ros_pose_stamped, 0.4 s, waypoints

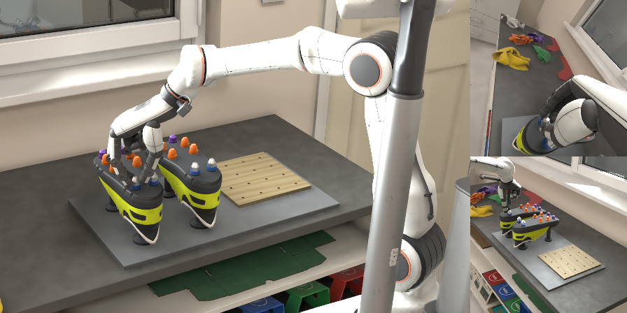R 558 350 183, -2 0 -100, 52 85 -1, 9, tips 22 53 176, 34 83 177, 8 82 177, -14 59 81, -31 58 74. Base. Camera -889 862 981, 80 -41 -44, -44 -89 4
pose: {position: {x: 0.5579, y: 0.3502, z: 0.1834}, orientation: {x: -0.273, y: -0.962, z: 0.001, w: 0.009}}
gripper: {position: 0.0087}
thumb: {thumb_x: 0.0218, thumb_y: 0.0526, thumb_z: 0.1756}
index: {index_x: 0.0340, index_y: 0.0828, index_z: 0.1773}
middle: {middle_x: 0.0084, middle_y: 0.0824, middle_z: 0.1775}
ring: {ring_x: -0.0138, ring_y: 0.0586, ring_z: 0.0814}
little: {little_x: -0.0307, little_y: 0.0582, little_z: 0.0740}
base: {forward: 0.0000, left: 0.0000, turn_left: 0.000}

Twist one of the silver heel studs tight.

pose: {position: {x: 0.5565, y: 0.3500, z: 0.1844}, orientation: {x: -0.449, y: -0.894, z: 0.001, w: 0.002}}
gripper: {position: 0.0000}
thumb: {thumb_x: 0.0242, thumb_y: 0.0772, thumb_z: 0.1661}
index: {index_x: 0.0314, index_y: 0.0708, index_z: 0.1732}
middle: {middle_x: 0.0080, middle_y: 0.0697, middle_z: 0.1716}
ring: {ring_x: -0.0148, ring_y: 0.0607, ring_z: 0.0798}
little: {little_x: -0.0308, little_y: 0.0594, little_z: 0.0725}
base: {forward: 0.0001, left: 0.0000, turn_left: 0.000}
